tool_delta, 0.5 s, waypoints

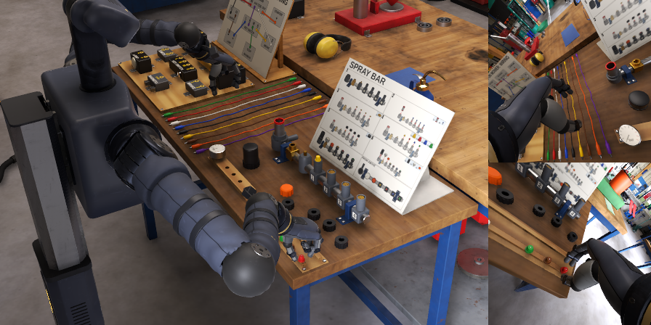R 87 1091 1247, 3 100 2, 89 -4 46, 24, tips 15 27 124, 24 66 126, 6 66 126, -10 40 66, -21 39 60. L -103 923 1823, 0 100 0, -80 0 -61, 60, tips 15 -9 124, 24 -84 125, 6 -85 126, -10 -40 66, -21 -39 60. Base. Camera 1985, -3 55 84, 100 5 0

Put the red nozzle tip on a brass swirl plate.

R500499506499500500491t500504500i500495500m500495500r500500499l500500500 L500500500500500500499t500500500i500500500m500500500r500500500l499500499 B500500500
